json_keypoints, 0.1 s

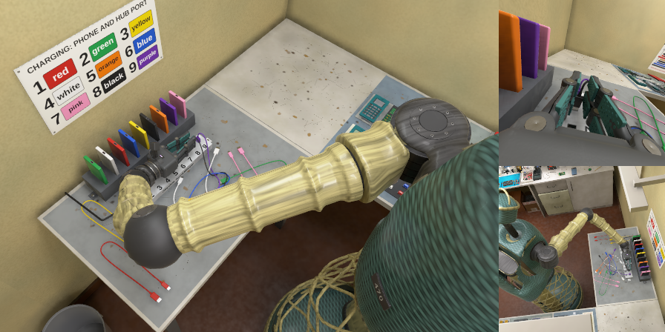R 481 -646 78, -76 -64 -9, -64 77 0, 15. Camera 506 108 1117, -17 -51 -84, -98 20 7
{"arm": {"points": [573.1, -569.3, 88.9, 492.7, -659.4, 78.2, 470.1, -632.3, 78.3]}}

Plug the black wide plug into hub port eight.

{"arm": {"points": [572.3, -570.3, 86.5, 490.8, -659.2, 75.8, 470.3, -634.7, 75.8]}}
